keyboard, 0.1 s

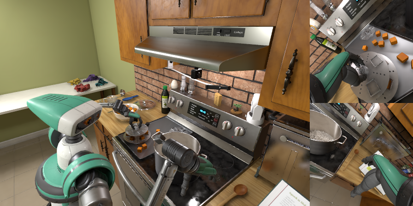R 124 500 429, 0 100 0, 82 0 57, 96, tips 15 -12 123, 21 106 124, 4 106 125, -13 107 122, -28 104 102. L -155 690 1086, 1 100 1, -88 2 -48, 23, tips 14 -29 124, 23 -68 125, 6 -66 125, -10 -42 56, -22 -42 51. Base. Camera 784, -1 42 91, 100 3 0

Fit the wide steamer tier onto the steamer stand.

L> a1 f3 x15
